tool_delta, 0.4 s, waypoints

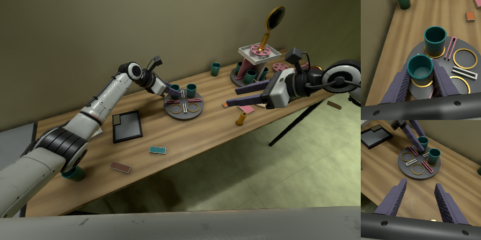R 195 379 373, -59 68 44, 60 0 80, 62. L -24 498 531, 57 71 41, 58 0 -81, 46. Base. Camera 562, 0 81 58, 100 0 0

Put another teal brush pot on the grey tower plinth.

R500500500 L497500503500500500516
